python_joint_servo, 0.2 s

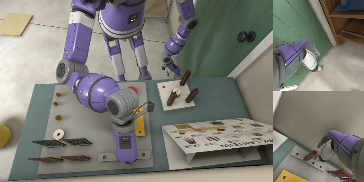R joints 74 36 -33 91 27 -91 45, 620 -277 986, 0 0 -100, 93 -38 0, 18, tips 15 23 124, 15 70 126, 7 43 74, -10 40 66. L joints 31 35 -96 61 -17 -54 158, 168 302 471, -5 -6 -100, -64 -77 8, 40, tips 15 -19 124, 21 -74 125, 4 -74 125, -12 -75 122. Torso joints 451. Base. Camera 682 -299 1572, -41 22 -89, 43 90 2
right.servo_j([1.290, 0.631, -0.577, 1.585, 0.465, -1.593, 0.785])
right.gripper.move(0.018)
right.move_thumb(0.015, 0.023, 0.124)
right.move_index(0.015, 0.070, 0.126)
right.move_middle(0.007, 0.043, 0.074)
right.move_ring(-0.010, 0.040, 0.066)
left.servo_j([0.541, 0.604, -1.671, 1.070, -0.304, -0.950, 2.755])
left.gripper.move(0.040)
left.move_thumb(0.015, -0.019, 0.124)
left.move_index(0.021, -0.074, 0.125)
left.move_middle(0.004, -0.074, 0.125)
left.move_ring(-0.012, -0.075, 0.122)
torso.move(0.451)
base.move(0.000, 0.000, 0.000)

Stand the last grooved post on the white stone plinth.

right.servo_j([1.253, 0.630, -0.582, 1.577, 0.448, -1.552, 0.794])
right.move_index(0.015, 0.071, 0.125)
left.move_middle(0.004, -0.075, 0.125)
